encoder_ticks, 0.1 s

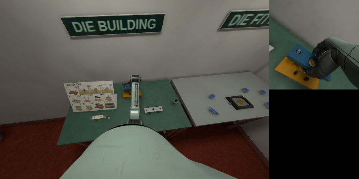R joints 7 23 94 5 -81 -8, 711 -39 116, -1 0 -100, 100 3 -1, 52, tips 20 21 149, 31 91 150, 8 91 150, -14 52 67. Torso joints 723. Base. Head -6 52. Camera 107 -8 846, 61 -6 -79, -10 -99 0
2127,2307,3120,2108,1126,1959,52,20,21,149,31,91,150,8,91,150,-14,52,67,723,0,0,2048,1982,2640

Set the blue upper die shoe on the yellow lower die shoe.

2127,2304,3123,2109,1128,1959,37,23,58,139,29,72,147,7,73,144,-14,52,67,723,0,0,2048,1982,2640
